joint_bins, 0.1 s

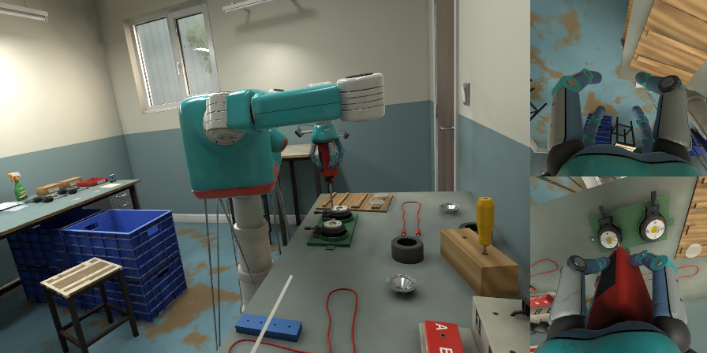R joints 86 33 -68 126 -88 95 -88, 285 -62 235, 2 -2 -100, 95 31 1, 35, tips 0 -24 121, 28 0 122, 0 25 122, -20 0 121. L joints 39 95 -52 130 -93 74 -2, 310 400 152, -1 0 -100, 65 -76 -1, 64, tips 0 39 123, 39 0 123, 0 -38 123, -39 0 123. Torso joints 513. Base. Camera 232 -1069 453, -14 96 -23, 98 11 -13

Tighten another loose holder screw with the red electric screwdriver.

127 130 128 131 127 128 128 40 128 128 128 128 128 128 128 128 128 128 128 128 128 128 128 128 128 128 128 130 128 128 128 128 128 128 128 128 128 128 128 128 128 128 128 128
